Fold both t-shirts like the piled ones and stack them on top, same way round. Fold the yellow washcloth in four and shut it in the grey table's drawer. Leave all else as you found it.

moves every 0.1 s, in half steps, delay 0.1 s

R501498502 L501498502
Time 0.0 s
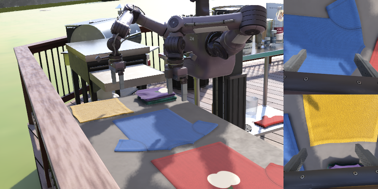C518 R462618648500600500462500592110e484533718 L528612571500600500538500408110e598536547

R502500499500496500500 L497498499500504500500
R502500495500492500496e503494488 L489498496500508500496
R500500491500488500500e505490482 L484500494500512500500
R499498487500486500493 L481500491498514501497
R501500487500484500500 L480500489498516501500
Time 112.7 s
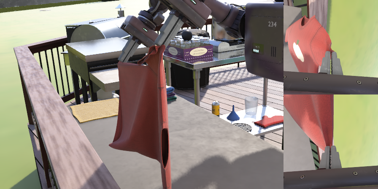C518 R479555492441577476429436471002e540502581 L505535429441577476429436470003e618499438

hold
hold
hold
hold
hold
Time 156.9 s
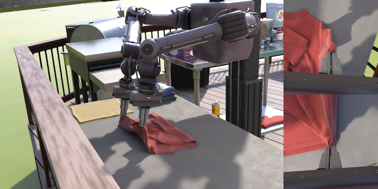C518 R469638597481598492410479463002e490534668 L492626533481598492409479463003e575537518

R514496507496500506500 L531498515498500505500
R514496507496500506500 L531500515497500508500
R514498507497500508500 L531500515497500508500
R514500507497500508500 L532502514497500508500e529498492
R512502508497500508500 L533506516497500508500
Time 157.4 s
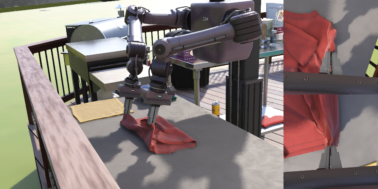C518 R473638598474596489411472463002e490533670 L500626536474596489411472464003e584538515

R513502510497500508500 L533510516497500508500
R515502509496500506500 L533514516496500506500
R514504507498500505500 L531516515496500506500
R513506505497500508500e502496490 L531516515497500508500
R513506505497500508500e501500493 L530516513497500508500
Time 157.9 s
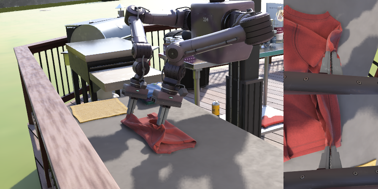C518 R476639600468594487413465464002e490533671 L509630540467593486413464465002e592540513

R514504507497500508500e500504496 L528516514497500508500
R513506510497500508500 L525518513497500508500
R512504508496500506500 L523518512498500505500
R511506506498500505500 L520518511498500505500
R510508507498500505500 L517520510498500505500
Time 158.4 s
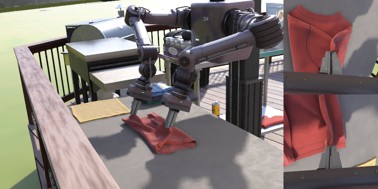C518 R480640601462591484416458465002e490534670 L516635543461591484416458466002e598543512

R511510506498500505500 L517522510498500505500
R511508506 L515520509
R510508507499500503500 L514518507499500503500
R509508505497500503500 L514516507497500503500
R509508505497500503500 L511514506
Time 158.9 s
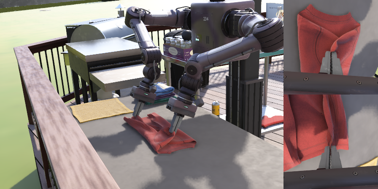C518 R482643602458589483417455466002e490536670 L520641545458589483418455466002e601546512

R506506504499500503500 L509512505499500503500
R503502503
hold
L501498502
hold
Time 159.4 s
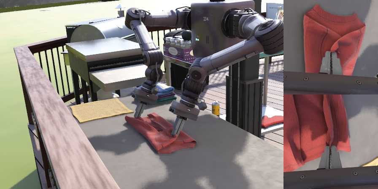C518 R483645602457589482418453466002e490536669 L521644545457588482418453466002e602547512

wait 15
R506502504 L504500505
R511504506
R514506507 L506500504
R512504508 L506500504
R507502506 L504502505
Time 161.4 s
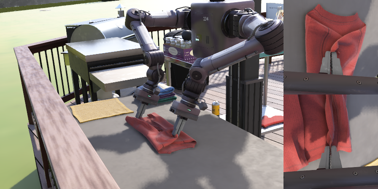C518 R486646603457589482418453466002e490537669 L522644546457588482418453466002e603547512

R502500504501500497510 L502502504500500500510
R501498502503500492500 L501500502502502495500
R501496502506500489520 L501496502504500489520
R502494504507500486500 L502494504505500487500
R504492505506500484523 L504494505506500484528
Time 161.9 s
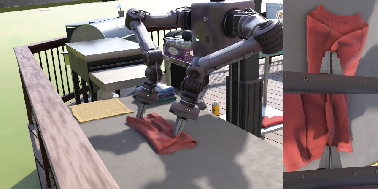C518 R486645603465592486415462465002e489537670 L522644546463592485415460466011e600546512

R509488505505500482500 L509496505507500482500
R509484505506500480528e500490504 L514498507507500477500
R511478506507500482500e502486499 L517500508509500476500
R515474509508500483500 L519502509509500476500
R519472509506504484500 L525502513508500479500
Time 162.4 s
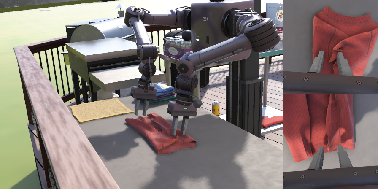C518 R488641605481598492409480463030e489534672 L526644547483598493409481463030e592545513

R522468510503508488500 L528496514507500482500
R523470512501514493500 L526486515507500486500
R523474512498520496500 L522474514504500489500
R525480511497524497500e500498504 L510460513503500488500e482480504
R525482511495526498500e499496507 L499452513503500488500e475476509
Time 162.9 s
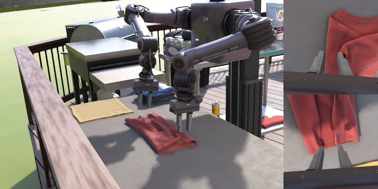C518 R495633607487599495404486477030e489531675 L532639551497600499407496463030e590542513

R521488513496528500500 L487450515503508492500e475478507
R518492512497528499500 L480452515501514497500e478480505
R514494507497518499500 L487470510500510500500
hold
L501498502
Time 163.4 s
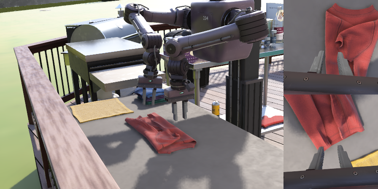C518 R498631609487599494401487496030e489531676 L529630553500600500405500469030e586538514

R501500502 L501498502
L499498503
R502500504500504500500 L493498503500504500500
R503498503500506500500 L485496505500508500500e481488506
R503498503499506498500 L478494505500510500500e474482509
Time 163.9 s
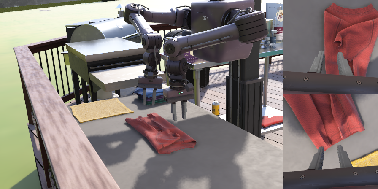C518 R499632609487599495401487499030e489531676 L527630553500600500404500472030e584537515

R504498505499508498500 L475492502499512498500e470482511
R503500503498510501500 L471494504501514497500e468486512
R503500503498510501500 L470494507502516499500
R505498502497510499500 L470494507502516499500
R506500504497512499500 L468494507502516499503
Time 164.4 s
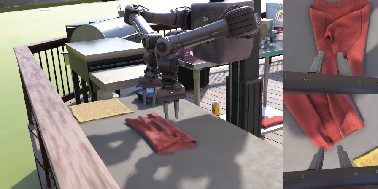C518 R499632609487599495401487508030e488532677 L519629554502600501401502485030e577534518

R504500505499512498500 L465494509500518500500
R504500505499512498500 L464496512500520500500
R504500505498514501500 L464496512501520497500
R504500505498514501503 L464496514501520497500
R503500503497514499500 L465496515502520499500
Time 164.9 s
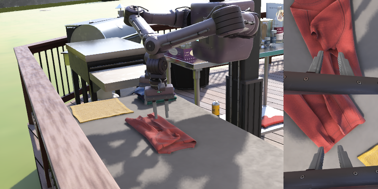C518 R500632609487599495403488520030e488534677 L508628556504600502400504504033e567533523

R505500502497514499500 L466498517502520499500
R506500504497514499500 L467498519502522499500
R506502504497516499500 L468498523502522499503
R505502502497516499500 L471498524500522500500
R505502502499514498500 L475498527501524497500
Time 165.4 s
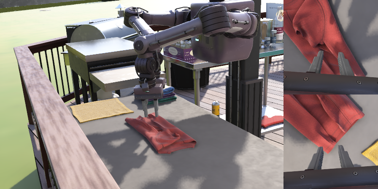C518 R501633610487599495407490535033e488535677 L499628562506600503403505525033e557532530

R504500505500514500500 L475498528502524499500
R504502505498516501500 L474500529503522501500
R505502502497516499500 L474502531502522499500e467496534
R505502502497516499500 L473504534502522499500
R503502503497516499500 L472506536503522501500
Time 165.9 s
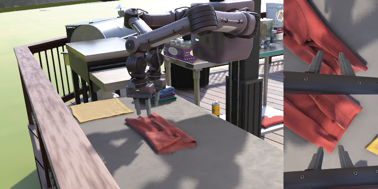C518 R502633610487599495413491548033e488537677 L491628570508600503411505546036e548531538

R503502503497514499500 L475508537503522501500
R504502500497514499500 L476508539502522499500
R505502502497514499500 L478510538502522499500
R505504502500514500500 L479512538503522501500
R505506502500514500500e500502496 L479512538501520502500
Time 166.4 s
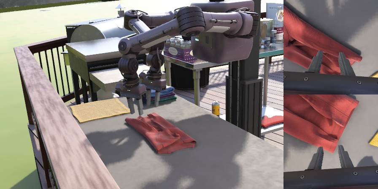C518 R503635610488599495421493560033e488539677 L484631580509600504424504564036e541533548

R504506500497514499500 L481512537501518502500
R503506501497512499500 L483512536502518499500
R503506501498512501500 L485512535502518499500
R503506501498512501500 L486512532503518501500
R504508500499512498500 L489514529503514501500
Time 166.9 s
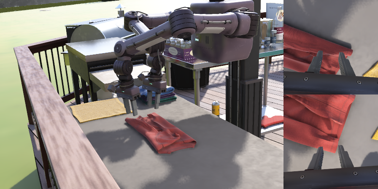C518 R503637610487599495429494570033e488541677 L478635590509599504436503577036e535536559

R504508500499510498500 L492514527500512500500
R503510501498506501500 L495516528500508500500
R501514502498504501500 L496518526501506502500
R502516499 L497520523501506502500
R502516499 L500516520500504500500
